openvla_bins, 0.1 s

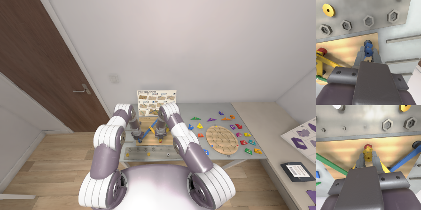R 22 298 947, 0 67 75, -99 11 -9, 24. L -168 308 953, 0 67 75, -94 -25 21, 24. Base. Camera 978, 0 -67 -74

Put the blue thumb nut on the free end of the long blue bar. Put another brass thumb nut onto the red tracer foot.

128 129 129 128 128 128 1 128 129 129 128 128 128 1 128 128 128
